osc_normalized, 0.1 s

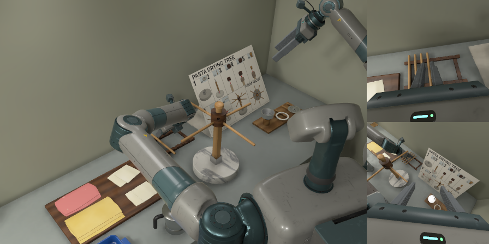R 733 -310 415, 37 49 -79, 80 -60 0, 85. L 827 154 70, 56 20 -80, 33 -94 0, 18. Base. Camera -448 525 1156, 74 -27 -61, -35 -94 -1

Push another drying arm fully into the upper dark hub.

[-0.002, 0.000, 0.001, 0.000, 0.000, 0.000, -0.32, 0.029, 0.009, -0.055, -0.011, 0.006, -0.014, 0.72, 0.000, 0.000, 0.000]
